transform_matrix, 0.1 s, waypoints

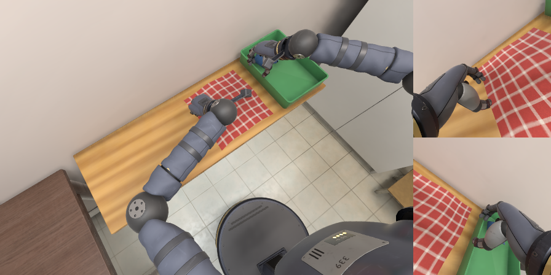R 665 -218 108, 1 0 -100, 99 12 0, 54, tips 15 12 124, 23 81 126, 6 82 125, -10 40 66, -21 39 59. L 612 33 58, 0 0 -100, -99 -13 0, 50, tips 15 -14 124, 24 -79 126, 6 -79 125, -10 -40 66, -21 -40 59. Base. Camera 303 191 751, 31 -16 -94, -48 -88 -1
right matrix: -0.118 0.993 0.005 0.665 0.993 0.118 -0.002 -0.218 -0.003 0.005 -1.000 0.108; gripper: 0.054; thumb: 0.015 0.012 0.124; index: 0.023 0.081 0.126; middle: 0.006 0.082 0.125; ring: -0.010 0.040 0.066; little: -0.021 0.039 0.059
left matrix: 0.135 -0.991 0.000 0.612 -0.991 -0.135 -0.001 0.033 0.001 0.000 -1.000 0.058; gripper: 0.050; thumb: 0.015 -0.014 0.124; index: 0.024 -0.079 0.126; middle: 0.006 -0.079 0.125; ring: -0.010 -0.040 0.066; little: -0.021 -0.040 0.059
base: 0.000 0.000 0.000

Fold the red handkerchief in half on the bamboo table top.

right matrix: -0.129 0.992 0.001 0.642 0.992 0.129 0.005 -0.182 0.005 0.001 -1.000 0.061; index: 0.024 0.081 0.125; ring: -0.010 0.040 0.065
left matrix: 0.138 -0.990 0.002 0.612 -0.990 -0.138 0.002 0.033 -0.002 -0.003 -1.000 0.058; gripper: 0.049; middle: 0.006 -0.080 0.125
base: 0.000 0.000 -0.001
